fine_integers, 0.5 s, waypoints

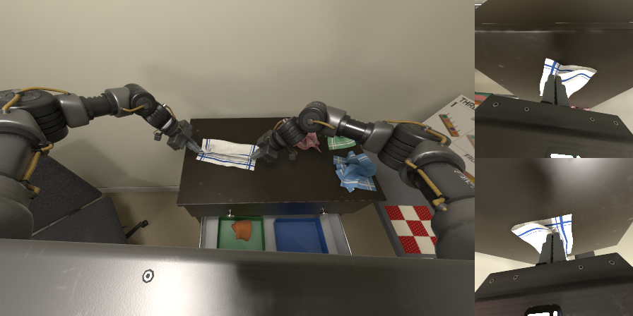R 534 -50 434, 9 51 -85, -99 17 0, 2. L 557 190 435, -6 -52 -85, 98 -18 4, 2. Base. Camera 121 2 1053, 54 2 -84, 4 -100 0
53430,-4979,43404,-17281,20476,4865,159,55746,18983,43548,20852,17235,-5553,174,0,0,0

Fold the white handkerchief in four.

52367,-4683,41843,-17275,20675,4786,0,54382,19250,41909,20378,15881,-3284,45,17,0,0
